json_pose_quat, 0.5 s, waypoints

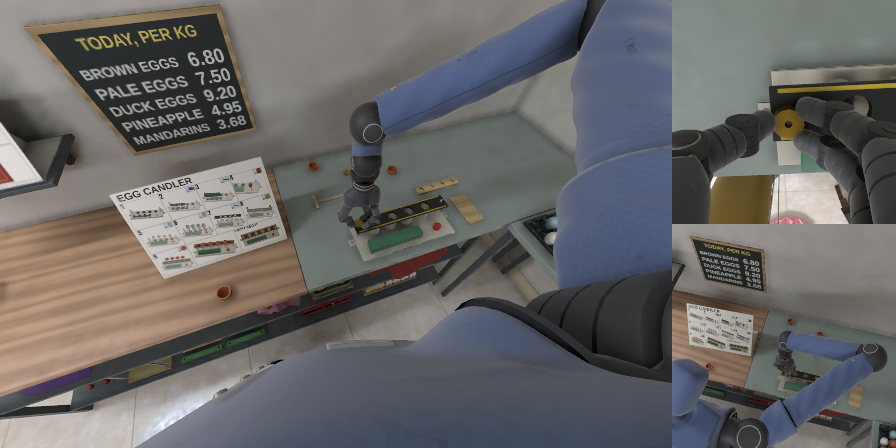R 560 -209 97, -1 0 -100, -3 -100 0, 15, tips 0 -19 176, 15 19 177, -15 19 178. Base. Head -14 56. Camera 126 -24 789, 54 -13 -83, -25 -97 0
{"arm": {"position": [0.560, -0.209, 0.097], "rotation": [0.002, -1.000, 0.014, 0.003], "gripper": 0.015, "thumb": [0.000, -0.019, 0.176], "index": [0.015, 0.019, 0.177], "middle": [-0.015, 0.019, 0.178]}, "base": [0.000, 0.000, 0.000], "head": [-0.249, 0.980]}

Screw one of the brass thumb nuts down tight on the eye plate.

{"arm": {"position": [0.564, -0.211, 0.097], "rotation": [-0.001, -0.872, 0.489, 0.003], "gripper": 0.001, "thumb": [0.000, -0.015, 0.175], "index": [0.015, 0.016, 0.176], "middle": [-0.015, 0.015, 0.177]}}
